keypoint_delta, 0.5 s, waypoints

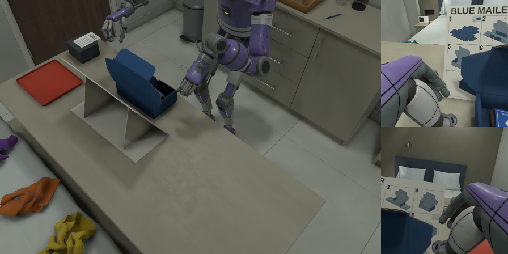R -298 891 1222, -3 77 -64, -77 -43 -47, 30, tips 15 25 124, 21 70 126, 4 70 125, -13 70 121. L -10 959 1004, -49 87 7, 23 5 97, 31, tips 15 -24 124, 21 -70 125, 4 -70 125, -13 -70 122. Base. Camera 1121, 2 77 64, 100 -3 0

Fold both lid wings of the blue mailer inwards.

R427541504568467485541506498t500500500 L505511418443452514448458522t500499500i500500500m500499500 B500500500
